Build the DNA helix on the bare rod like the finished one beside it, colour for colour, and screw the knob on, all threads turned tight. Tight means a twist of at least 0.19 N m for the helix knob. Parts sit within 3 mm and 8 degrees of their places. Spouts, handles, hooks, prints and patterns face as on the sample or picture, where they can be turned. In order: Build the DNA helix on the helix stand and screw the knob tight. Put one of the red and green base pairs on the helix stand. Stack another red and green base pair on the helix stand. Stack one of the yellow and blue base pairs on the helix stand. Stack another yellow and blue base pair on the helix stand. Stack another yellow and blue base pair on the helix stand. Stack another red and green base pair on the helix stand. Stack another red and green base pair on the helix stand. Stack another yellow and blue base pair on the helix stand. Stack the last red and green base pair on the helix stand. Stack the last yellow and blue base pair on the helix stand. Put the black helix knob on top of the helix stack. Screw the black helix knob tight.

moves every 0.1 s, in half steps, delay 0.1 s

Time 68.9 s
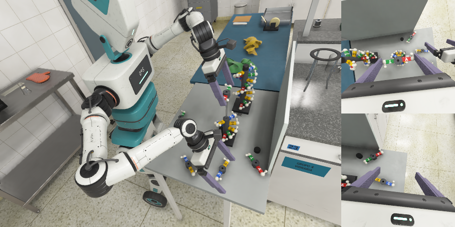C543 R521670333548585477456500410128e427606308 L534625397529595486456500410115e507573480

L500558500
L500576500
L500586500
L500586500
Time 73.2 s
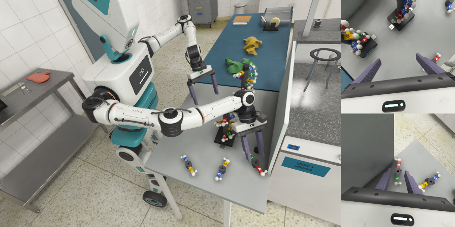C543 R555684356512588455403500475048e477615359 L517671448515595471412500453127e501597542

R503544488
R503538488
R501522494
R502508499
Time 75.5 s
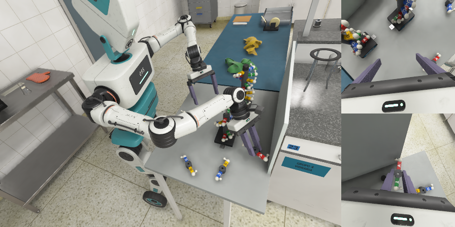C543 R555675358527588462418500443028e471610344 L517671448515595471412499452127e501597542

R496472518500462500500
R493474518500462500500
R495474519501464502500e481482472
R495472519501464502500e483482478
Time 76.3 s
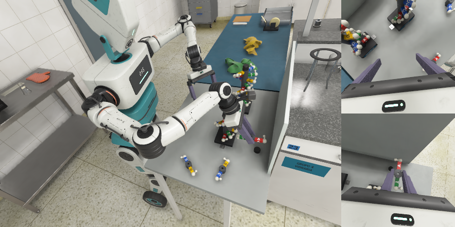C543 R552662367544588484466500406028e463604332 L517671448515595471412500452127e501597542

R492474519500462500500
R492472519501462502500
R492472519501464502500
R493472520500464500500
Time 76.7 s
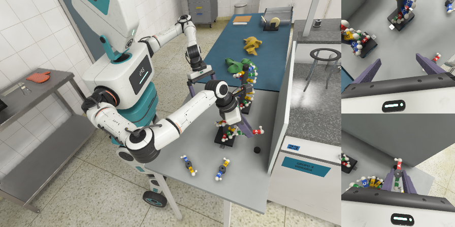C543 R550656371547588497494500400028e459602328 L517671448515595471412500452127e501597542

R493474520500462500500
R490474520500462500500
R489474518500462500500
R490474520500462500500
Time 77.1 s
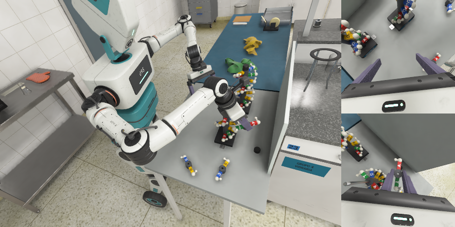C543 R549650375546588510522500402028e457601326 L517671448515595471412500452127e501597542

R490472520500462500500
R490472520500464500500
R489474518500464500500
R490474520500462500500
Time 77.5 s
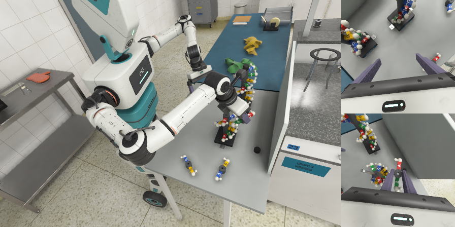C543 R546644380541588523549500413028e456600325 L517671448515595471412500452127e501597542

R489474518500462500500
R487474520500462500500
R487474520500462500500
R487474520500464500500
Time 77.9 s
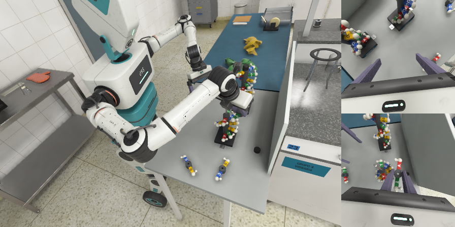C543 R544638384533588534572500430028e458600327 L517671448515595471412500452127e501597542

R486474518500464500500
R487474520500462500500
R487476520500462500500
R486478518500462500500
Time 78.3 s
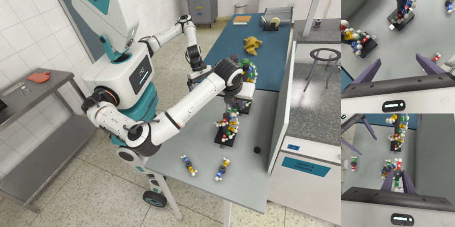C543 R541633388524588541587500450028e461598331 L517671448515595471412500452127e501597542

R486476518500464500500
R485476519498464501500
R483478521498462501500
R483482521500462500500
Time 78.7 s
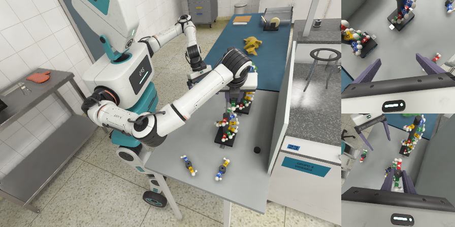C543 R538627392509588546598500480028e466595337 L517671448515595471412500452127e501597542

R484486522500464500500
R484488522500466500500
R486492518500474500500
R490496513500482500500
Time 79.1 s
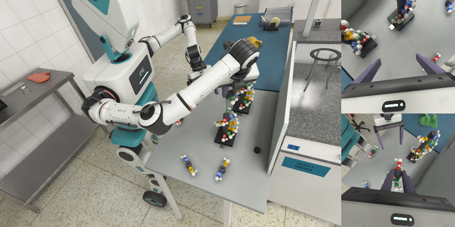C543 R534624397496588547600500508028e470592345 L517671448515595471412500452127e501596542

R494498505
hold
R500500500500500500500
hold
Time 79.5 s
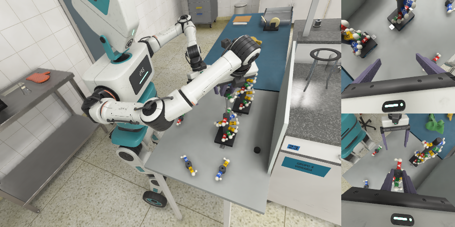C543 R532623399492588546599500516028e471592347 L517671448515595471412500452127e501597542

R500502500
R500514500
R500530500
R500542500500498500500
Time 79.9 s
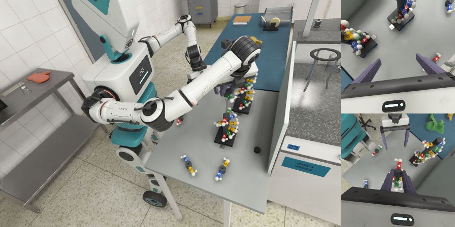C543 R533624399492588546599500517028e471593346 L517671448515595471412500452127e501597542

R500550500
R500572500
R502586499
R502582499
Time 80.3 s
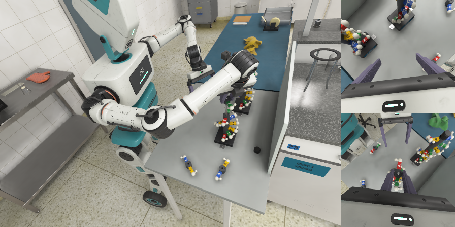C543 R533636399492588546598500517028e471599344 L517671448515595471412500452127e501597542

R499568498
R499546498
R500526500
R500512500
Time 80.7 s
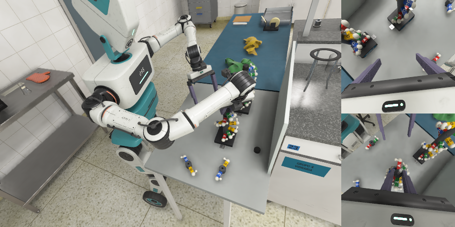C543 R533650399492588546598500517028e470608341 L517671448515595471412500452127e501597542

hold
hold
R499500498500500500517
hold
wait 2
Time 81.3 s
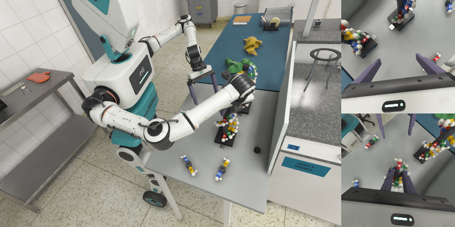C543 R533653399492588546598500517028e469608341 L517671448515595471412500452127e501597542

R502500499
hold
R502490493
R503474480
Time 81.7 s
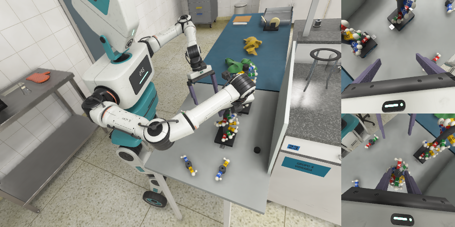C543 R533653398492588546598500517045e469608341 L517671448515595471412500452127e501597542

R503460458500504500500
R501454432500510500503
R491472419498520501500
R478510419497530500500
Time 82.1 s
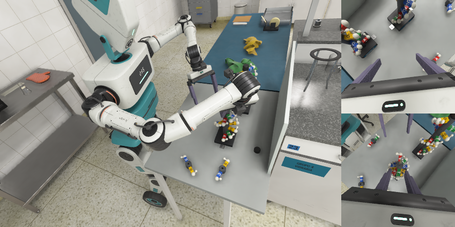C543 R533644387494588546599500512045e468604338 L517671448515595471412500452127e501597542

R472542423499536498500e430524420
R470556427500538500500e426528428
R472564436498538501500e428532442
R475570441498536501500e431528452
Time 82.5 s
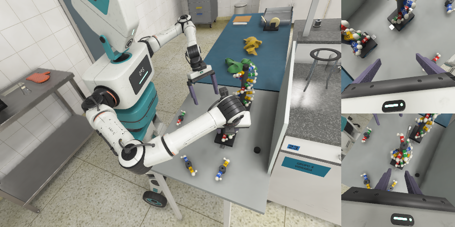C543 R527653371507589545599500484048e453608322 L517670448515594471412500453127e501596542

R476576443498536501500
R479576446500538500500
R478578449500538500500
R480576450498536501500
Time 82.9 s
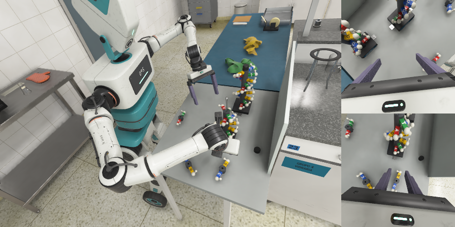C543 R522668360518589541592500460048e438615313 L517671448515594471412500452127e501596542

R482566456498530501500
R486548468498522501500
R493528480498514501500
R498512494
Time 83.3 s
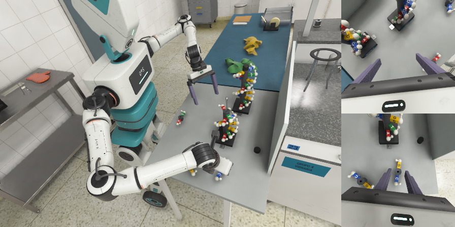C543 R519682350526590535580500440048e428619309 L517671448515595471412500452127e501596542

hold
hold
hold
R504518505
R507538510
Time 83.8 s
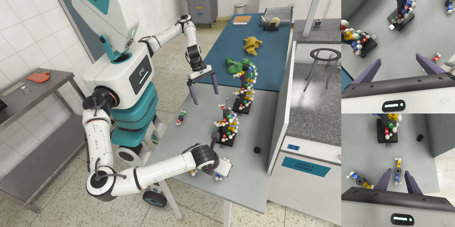C543 R518684350527590534579500438048e427619309 L517671448515595471412500452127e501596542

R508544511
R507538510
R505524506
hold
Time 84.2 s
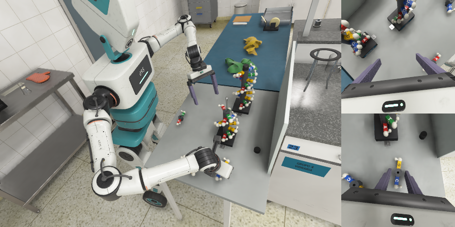C543 R520692352527590534579500438048e429622311 L517671448515595471412500452127e501596542

hold
R497498500500500500471
hold
R500500500
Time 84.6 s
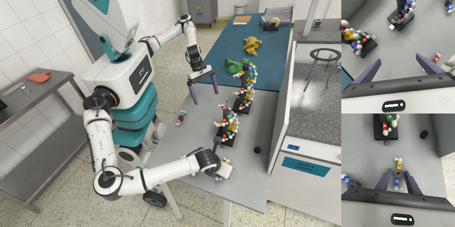C543 R520693352527590534579500438048e429623311 L517671448515595471412500452127e501596542

hold
hold
hold
R500480500
R501456502500502500500
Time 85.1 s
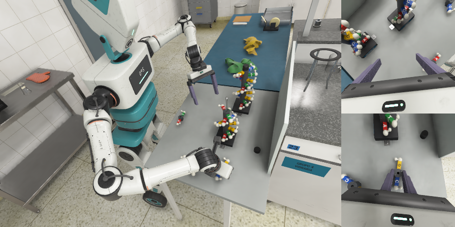C543 R520693352527590534579500438028e429623311 L517671448515595471412500452127e501596542

R506434511500512500500
R509426521500522500500
R511432527500530500500
R510444530500536500500
